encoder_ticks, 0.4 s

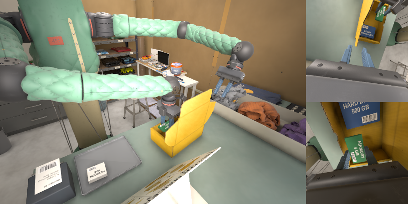R joints 80 -3 -102 81 82 -78 -10, 672 294 96, 0 -1 -100, 99 10 0, 44. L joints 79 71 -85 87 114 -77 -72, 762 543 240, 1 -46 -89, -99 -11 5, 30. Torso joints 760. Base. Camera 1095 -71 560, -71 47 -51, 55 83 0
2961,2016,892,2966,2983,1157,1929,44,2945,2858,1078,3034,3342,1168,1230,30,760,0,0,2048

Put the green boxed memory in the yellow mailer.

2922,2005,860,2929,2955,1196,1918,42,2945,2858,1078,3034,3342,1169,1230,30,761,0,0,2048
